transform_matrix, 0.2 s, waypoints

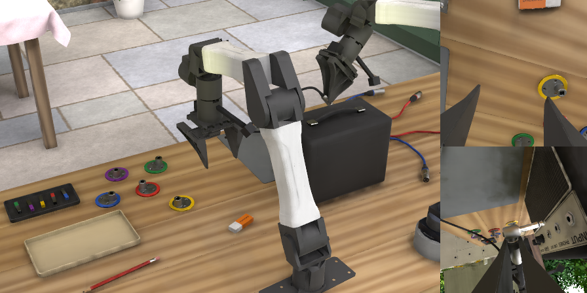R 432 -49 155, -11 75 -66, -99 -7 9, 13. L 397 294 116, 2 0 -100, 0 100 0, 75. Camera -696 940 924, 73 -43 -52, -52 -85 -2
right matrix: -0.022 -0.994 -0.110 0.432 -0.663 -0.068 0.746 -0.049 -0.748 0.090 -0.657 0.155; gripper: 0.013
left matrix: -1.000 -0.003 0.022 0.397 -0.003 1.000 -0.004 0.294 -0.022 -0.004 -1.000 0.116; gripper: 0.075

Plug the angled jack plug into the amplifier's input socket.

right matrix: -0.024 -0.994 -0.110 0.432 -0.663 -0.066 0.745 -0.049 -0.748 0.091 -0.657 0.155; gripper: 0.003
